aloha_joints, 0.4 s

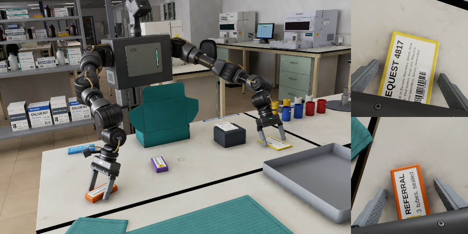R joints 74 28 -87 36 -70 -32 -11, 666 -496 19, 13 -45 -88, -96 -28 0, 85. L joints 63 26 -56 41 -52 -27 -107, 757 341 17, 47 -5 -88, -12 -99 -1, 106. Torso joints 751. Base. Camera 1612 -723 587, -81 49 -31, 54 84 -6
[1.105, 0.451, -0.979, 0.715, -0.915, -0.475, -1.864, 0.96, 1.288, 0.485, -1.524, 0.621, -1.226, -0.556, -0.188, 0.77, 0.751, 0.000, 0.000, 0.000]

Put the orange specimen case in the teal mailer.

[1.105, 0.450, -0.979, 0.714, -0.915, -0.475, -1.864, 0.78, 1.288, 0.485, -1.524, 0.619, -1.225, -0.555, -0.191, 0.44, 0.751, 0.000, 0.000, 0.000]
